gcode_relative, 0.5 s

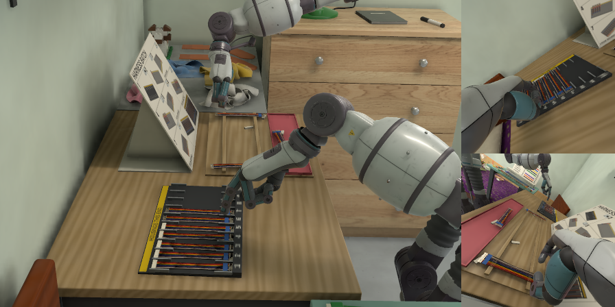R 602 -498 48, 0 6 -100, 12 99 6, 11, tips 24 36 133, 26 80 135, 9 54 92. L 512 198 77, -2 1 -100, -100 -2 2, 0, tips 44 -96 117, 40 -136 150, 7 -50 81. Base. Camera 594 1237 697, -1 -91 -42, -100 0 3

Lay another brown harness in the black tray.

T1 G91 G1 X-1.2 Y-5.6 Z-7.6
